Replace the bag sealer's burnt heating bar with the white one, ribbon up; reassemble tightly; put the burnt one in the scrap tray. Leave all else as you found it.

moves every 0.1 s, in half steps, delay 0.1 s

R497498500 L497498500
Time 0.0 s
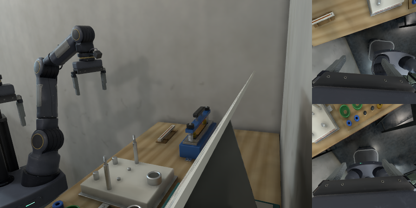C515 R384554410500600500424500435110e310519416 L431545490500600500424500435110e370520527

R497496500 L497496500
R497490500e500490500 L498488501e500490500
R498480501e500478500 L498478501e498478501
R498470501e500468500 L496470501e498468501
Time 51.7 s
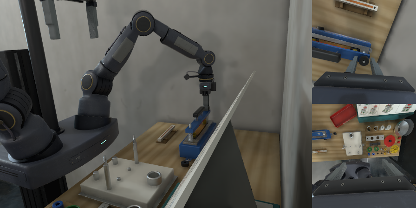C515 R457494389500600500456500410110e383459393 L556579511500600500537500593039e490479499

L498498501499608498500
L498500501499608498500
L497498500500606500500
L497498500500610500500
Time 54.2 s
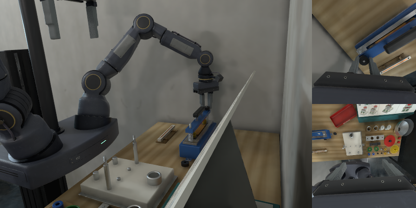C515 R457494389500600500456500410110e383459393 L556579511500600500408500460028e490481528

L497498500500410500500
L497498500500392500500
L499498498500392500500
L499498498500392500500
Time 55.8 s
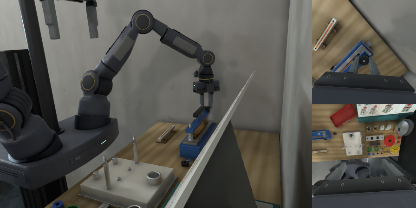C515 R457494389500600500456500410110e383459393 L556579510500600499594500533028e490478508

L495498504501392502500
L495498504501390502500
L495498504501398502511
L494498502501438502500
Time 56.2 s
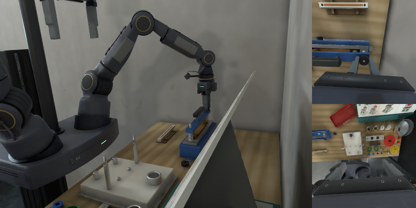C515 R457494389500600500456500410110e382459393 L556579511500600500541500591028e490479500

L494498502501478502500
hold
hold
hold
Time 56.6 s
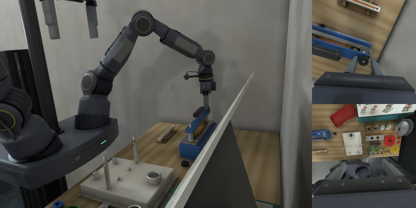C515 R457494389500600500456500410110e382459393 L556579511500600500523500597039e490479498

L497500500500508500500
L497498500500544500500
L498498501500584500500
L498498501499604498500
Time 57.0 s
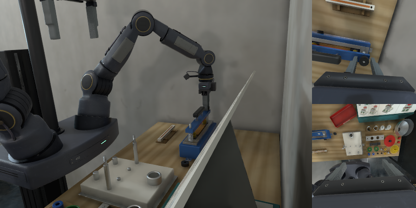C515 R457494389500600500456500410110e383459393 L556579511500600500544500590039e490479499

L498498501499608498500
L497498500500606500500
L499498498500606500500
L497498500500608500500
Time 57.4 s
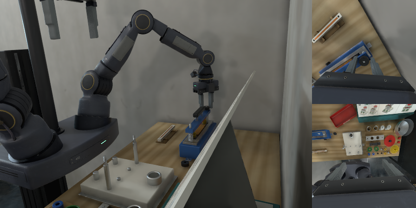C515 R457494389500600500456500410110e383459393 L556579511500600500598500521039e490478507

L498498501500606500500
L497498500500608500500
L497498500500608500500
L497498500500606500500
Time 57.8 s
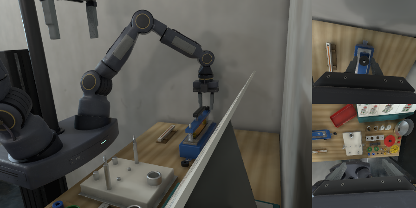C515 R457494389500600500456500410110e383459393 L556579511500600500588500452039e489478512

L498498501500606500500
L498498501500606500500
L497498500500604500500
L497500500500606500500
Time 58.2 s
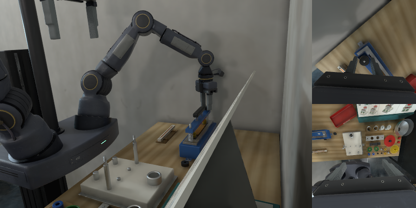C515 R457494389500600500456500410110e383459393 L556579511500600500518500402039e489479519

L497500500500598500482e502508529
L497498500500562500500
L498496501500522500500
L499498498
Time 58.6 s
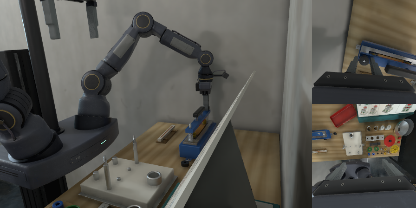C515 R457494389500600500456500410110e383459393 L556579511500600500470500404029e490480523

hold
hold
L498498501500492500500
L498498501500456500490
L498498501500416500500
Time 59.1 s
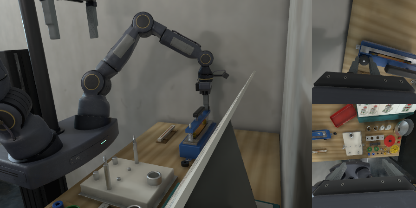C515 R457494389500600500456500410110e383459393 L556579511500600500473500404029e490480523

L498496501500396500500
L498496501500394500500
L498496501500392500500
L498496501499390498500
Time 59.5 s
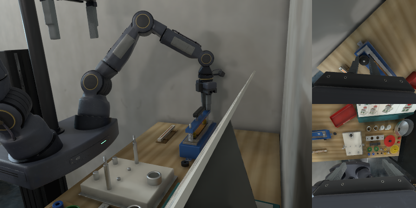C515 R457494389500600500456500410110e383459393 L556579511499600500549500413028e490478517

L498496501499392498500
L498494501500394500500
L497494502500392500500
L497494502502394499500
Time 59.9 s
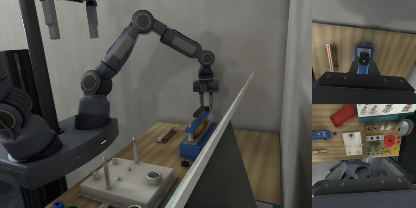C515 R457494389500600500456500410110e382459393 L556579510499600500594500466028e490478512

L497494502502396499500
L497494502502394499500
L497492502500392500500
L495492504500394500500
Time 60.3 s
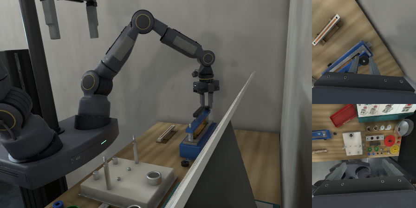C515 R457494389500600500456500410110e382459393 L556579510500600499585500553028e490478504

L495492504503394500500
L495492504501400502500
L496496501500438500500
L496498501500478500500
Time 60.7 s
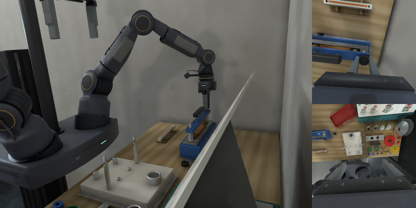C515 R457494389500600500456500410110e382459393 L556578511500600499528500596028e490479498

hold
L496500501501500502500
hold
hold
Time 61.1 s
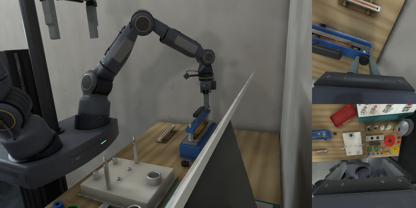C515 R457494389500600500456500410110e382459393 L556578511500600500523500597028e489479498

L496482501
L494464502500506500500
L486464508500526500500
L477476516500550500500
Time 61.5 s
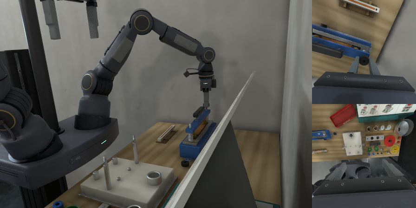C515 R457494389500600500456500410110e382459393 L556574511500600500525500597028e488477498

L470496524500574500500
L466512527500592500500
L461524528500598500500
L460532530500600500500
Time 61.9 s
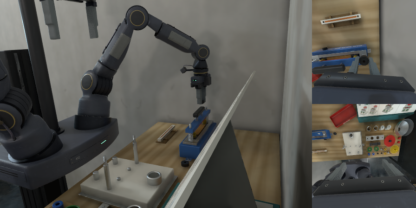C515 R457494389500600500456500410110e383459393 L550573516500600500569500573028e484473506

L460542530500600500500
L462552530500598500500
L464568529500594500500
L466582527500588500500
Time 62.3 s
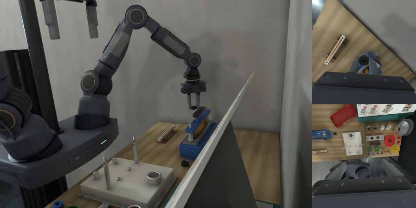C515 R457494389500600500456500410110e383459393 L542583522500600500600500506028e483472515

L474588518500566500500e536536533
L483586511500540500500
L491568505500518500500
L496546501
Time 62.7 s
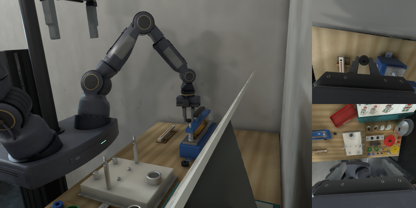C515 R457494389500600500456500410110e383459393 L536601526500600500591500458028e490480522

L499528498
L497518500
L498508501
L498502501500500500516
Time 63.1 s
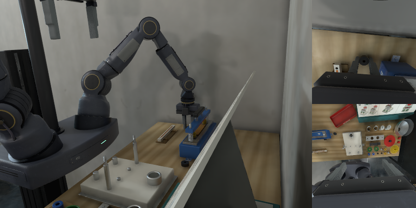C515 R457494389500600500456500410110e383459393 L536609526500600500590500456028e494484522

hold
hold
hold
hold
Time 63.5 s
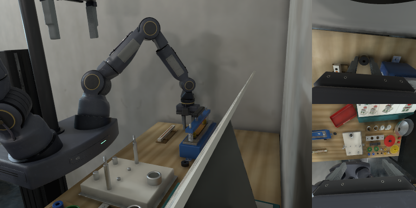C515 R457494389500600500456500410110e383459393 L536610527500600500590500456044e495485522

hold
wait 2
L497480500
L499458498500500500494
L498428494
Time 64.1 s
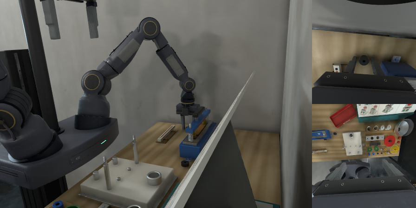C515 R457494389500600500456500410110e383459393 L536608527500600500590500456044e494484522

L498406488
L501396476
L503400465500500500500
L507406448
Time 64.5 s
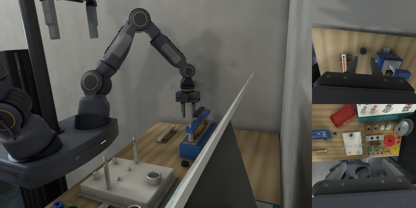C515 R457494389500600500456500410110e383459393 L537588523500600500590500456038e480471520

L509416434
L510432423
L511446412
L512462403
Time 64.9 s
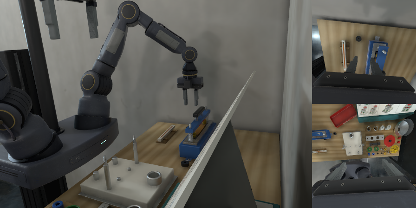C515 R457494389500600500456500410110e383459393 L539572510500600500590500456038e475468517

L514476399
L513498410
L510518426
L503532459
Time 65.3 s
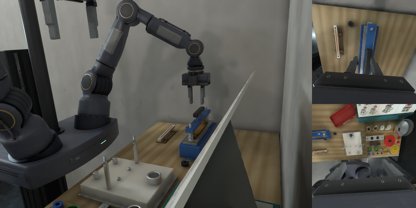C515 R457494389500600500456500410110e383459393 L542567490500600500590500456038e477468509

L498536488
L498532501
L500522503
L498512501
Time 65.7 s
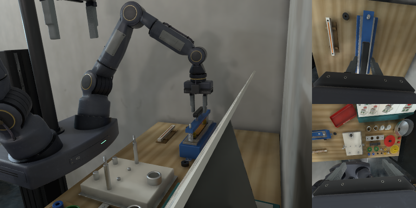C515 R457494389500600500456500410110e382459393 L543575484500600500590500456038e482471505

hold
hold
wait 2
L498498501500500500475
hold
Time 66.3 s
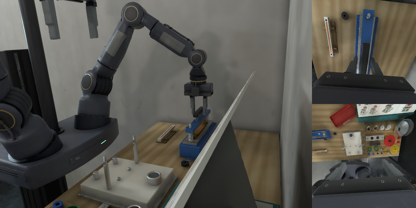C515 R457494389500600500456500410110e383459393 L542576484500600500590500456038e482472505

hold
hold
hold
hold
L497490500
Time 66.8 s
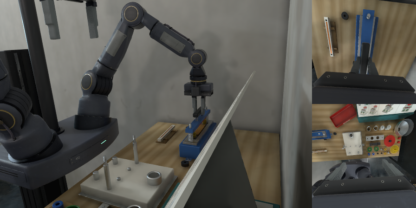C515 R457494389500600500456500410110e383459393 L543576484500600500590500456022e482472505

L497472500
L498456501
L498446501
L514452492
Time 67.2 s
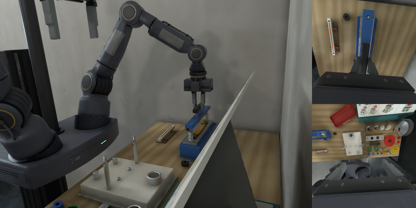C515 R457494389500600500456500410110e383459393 L542570484500600500590500456022e480470506

L539474479
L560510470
L571546464
L563574467
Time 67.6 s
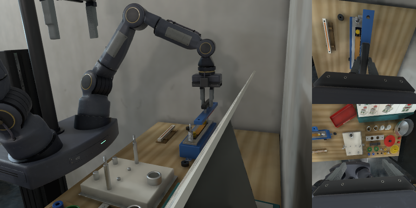C515 R457494389500600500456500410110e383459393 L552568479499600500590501456022e484473502

L553590473
L536598481
L521600488
L509586495
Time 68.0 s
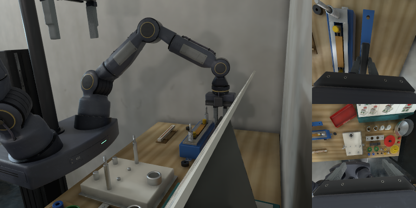C515 R457494389500600500456500410110e382459393 L563588474499600500590501456022e497488494

L502562499
L498536501
L497522500
L497512500
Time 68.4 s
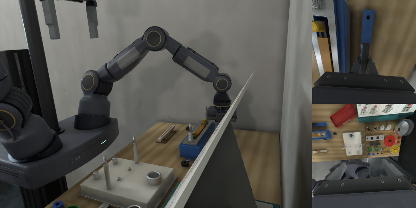C515 R457494389500600500456500410110e382459393 L564601474500600500590500456022e503496492

hold
L498498501500500500516
hold
hold
hold
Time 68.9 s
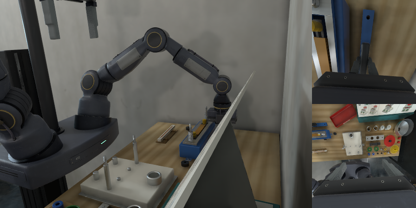C515 R457494389500600500456500410110e382459393 L564602473500600500590500456034e503497492

hold
hold
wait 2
L498474501
L494448499499500498497
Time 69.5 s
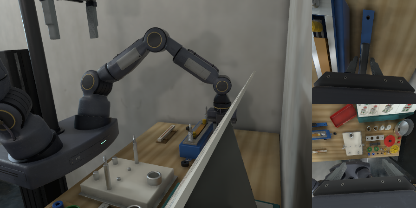C515 R457494389500600500456500410110e382459393 L564601474499600500590501456038e503496492

L477430490e470454511
L458426482e461444508
L442426475e451440503
L434430471e447440501
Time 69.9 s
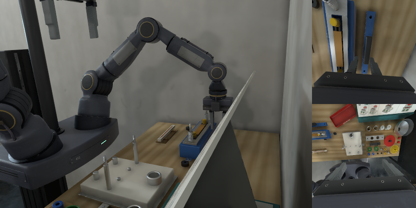C515 R457494389500600500456500410110e382459393 L558587471501600499590499456035e497488494

L424434466e443444502
L420442464
L417462464501500502500
L416484462
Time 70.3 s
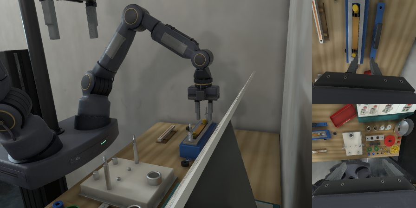C515 R457494389500600500456500410110e383459393 L542574463501600499590499456035e484475494

L434526471
L458562482
L479570493
L493558498
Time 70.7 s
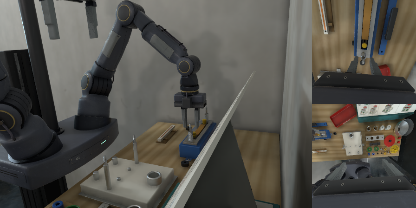C515 R457494389500600500456500410110e383459393 L530582458500600500590500456035e479472492

L496542501
L498528501
L500512503
hold
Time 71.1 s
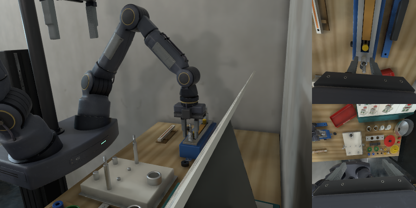C515 R457494389500600500456500410110e383459393 L529591458500600500590500456035e483476488

L498498501
hold
hold
L498498501500500500481
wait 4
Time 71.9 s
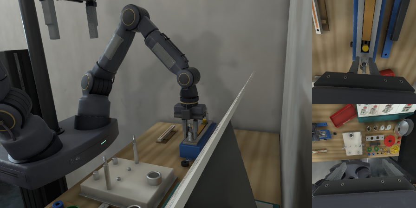C515 R457494389500600500456500410110e383459393 L529591458500600500590500456019e483476488

hold
L500480500
L500448500500500500496
L498418501
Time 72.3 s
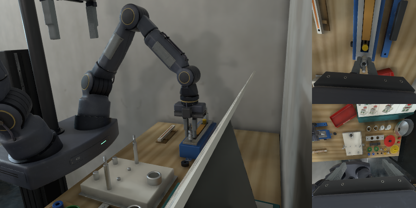C515 R457494389500600500456500410110e383459393 L530586458500600500590500456019e481474490

L498402501
L481422502
L452462507
L430508512
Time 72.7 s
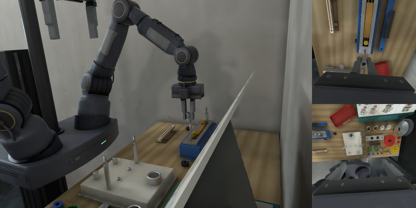C515 R457494389500600500456500410110e383459393 L525570459500600500590500456018e472467496

L420548512
L423576513
L436590510500502500500
L451600509
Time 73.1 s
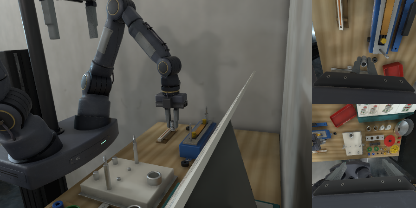C515 R457494389500600500456500410110e383459393 L511582461500600500590500456018e470465496

L471598505
L484584502
L491562502
L497536502
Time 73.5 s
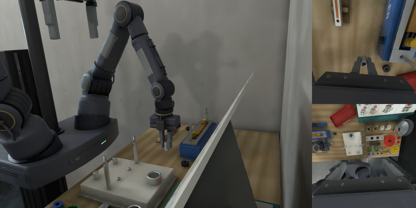C515 R457494389500600500456500410110e383459393 L505602462500600500589500455018e478473485

L498524501
L498514501
hold
L498500501500500500517
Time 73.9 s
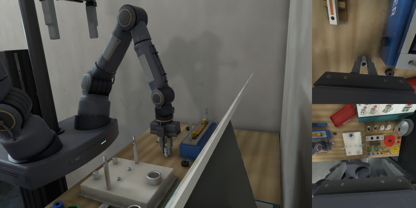C515 R457494389500600500456500410110e383459393 L505607462500600500589500455018e481477482

hold
hold
hold
hold
L498498501
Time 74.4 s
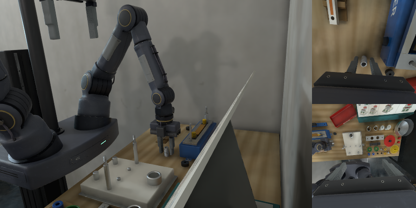C515 R457494389500600500456500410110e383459393 L505607462500600500589500455035e481477482

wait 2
L498468501e486480521
L502436503e471462541
L519424521
L539428543
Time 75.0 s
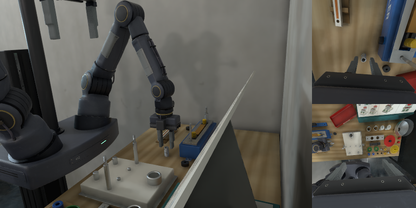C515 R457494389500600500456500410110e383459393 L506598462500600500589500455035e478473486

L557436559
L565442566
L568446569
L572448571
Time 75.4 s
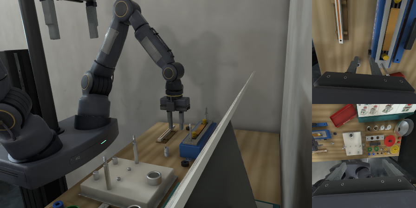C515 R457494389500600500456500410110e383459393 L519585475500600500589500455035e475467500

L573452572
L571458574
L575464575
L574472574
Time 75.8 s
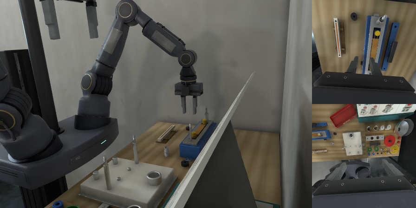C515 R457494389500600500456500410110e383459393 L535575491500600500589500455035e476468509

L577484577
L575502575
L560538562
L542568543
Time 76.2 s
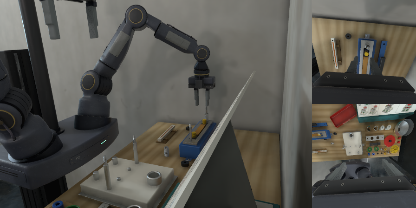C515 R457494389500600500456500410110e383459393 L553576508499600500589501455035e487475513

L520570522
L504556505
L497542500
L497526500
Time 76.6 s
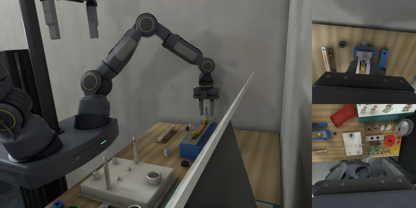C515 R457494389500600500456500410110e383459393 L556588511499600500589501455035e493481513

L497512500
hold
hold
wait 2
L498500501500500500480
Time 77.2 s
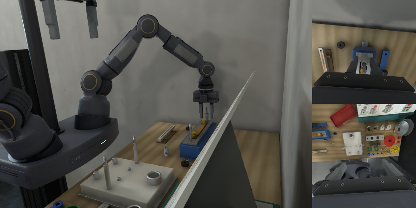C515 R457494389500600500456500410110e383459393 L556591511500600500589500455035e494483512

hold
hold
L499498498
hold
